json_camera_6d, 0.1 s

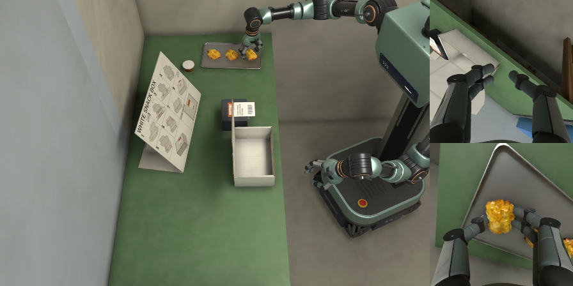R 172 -431 2154, 2 50 87, -88 43 -23, 35, tips 0 -27 146, 12 26 147, -12 24 147. L 358 123 1644, -49 22 84, 31 95 -6, 25, tips 0 22 145, 12 -20 147, -12 -20 147. Base. Camera 2368, -6 -55 -83
{"right": {"position": [0.172, -0.431, 2.154], "rotation": [0.483, 0.754, -0.446, -0.876, 0.426, -0.228], "gripper": 0.035, "thumb": [0.000, -0.027, 0.146], "index": [0.012, 0.026, 0.147], "middle": [-0.012, 0.024, 0.147]}, "left": {"position": [0.358, 0.123, 1.644], "rotation": [0.812, -0.234, 0.534, 0.314, 0.947, -0.063], "gripper": 0.025, "thumb": [0.000, 0.022, 0.145], "index": [0.012, -0.020, 0.147], "middle": [-0.012, -0.020, 0.147]}, "base": [0.000, 0.000, 0.000]}

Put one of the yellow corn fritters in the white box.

{"right": {"position": [0.171, -0.438, 2.141], "rotation": [0.490, 0.750, -0.445, -0.871, 0.433, -0.231], "gripper": 0.019, "thumb": [0.000, -0.023, 0.145], "index": [0.012, 0.022, 0.146], "middle": [-0.012, 0.020, 0.146]}, "left": {"position": [0.358, 0.123, 1.645], "rotation": [0.812, -0.234, 0.534, 0.314, 0.947, -0.062], "gripper": 0.025, "thumb": [0.000, 0.021, 0.145], "index": [0.012, -0.020, 0.147], "middle": [-0.012, -0.020, 0.147]}, "base": [0.000, 0.000, 0.000]}
